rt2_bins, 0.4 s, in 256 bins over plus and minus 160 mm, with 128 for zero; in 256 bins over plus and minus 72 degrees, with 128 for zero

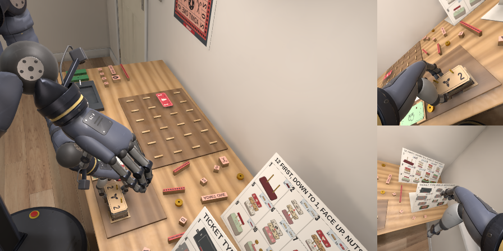R 572 -214 466, 0 0 -100, 100 0 0, 96, tips 15 -12 123, 21 106 124, 4 106 125, -13 107 122, -28 104 102. L 450 29 55, 4 -1 -100, -82 -57 -3, 47, tips 15 -14 124, 24 -76 125, 6 -76 125, -10 -43 56, -22 -42 51. Base. Camera 730 -554 882, -8 77 -64, 98 18 10

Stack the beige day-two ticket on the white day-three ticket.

0 128 128 128 128 128 128 0 128 128 128 128 128 128 128 128 128 128 128 128 128 128 128 129 127 128 128 128 128 169 128 128 128 128 128 128 128 128 128 128 128 128 128 128 128 128 128 128
